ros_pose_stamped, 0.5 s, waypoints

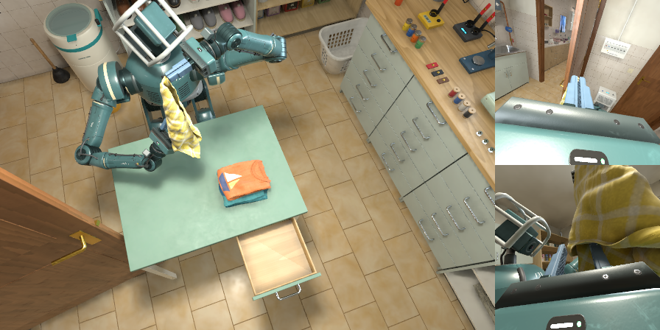R 346 9 1173, -35 63 69, 88 47 1, 43. L 391 53 1463, 41 -91 -8, -91 -41 0, 3. Base. Camera 1015 108 2184, -39 10 -92, 26 97 0
right_pose: {position: {x: 0.3461, y: 0.0095, z: 1.1735}, orientation: {x: -0.198, y: -0.340, z: -0.475, w: 0.788}}
right_gripper: {position: 0.0427}
left_pose: {position: {x: 0.3907, y: 0.0534, z: 1.4634}, orientation: {x: 0.616, y: -0.402, z: 0.570, w: 0.368}}
left_gripper: {position: 0.0025}
base: {forward: 0.0000, left: 0.0000, turn_left: 0.000}

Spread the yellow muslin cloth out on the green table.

right_pose: {position: {x: 0.3427, y: 0.0074, z: 1.1733}, orientation: {x: -0.198, y: -0.339, z: -0.475, w: 0.788}}
right_gripper: {position: 0.0227}
left_pose: {position: {x: 0.3906, y: 0.0533, z: 1.4636}, orientation: {x: 0.615, y: -0.402, z: 0.570, w: 0.368}}
left_gripper: {position: 0.0051}
base: {forward: 0.0001, left: 0.0001, turn_left: 0.000}
